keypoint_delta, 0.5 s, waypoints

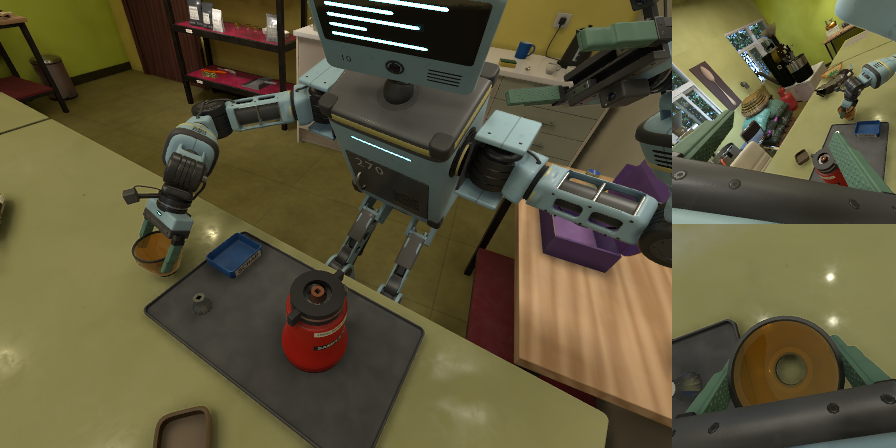R -377 571 489, -37 82 -44, -77 0 64, 98. L 266 102 406, -98 9 -15, -3 74 67, 110. Base. Camera 633, 5 67 74, 100 -7 0

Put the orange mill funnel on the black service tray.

R500501500496500502503500497 L329521398607587569468625579 B500500500
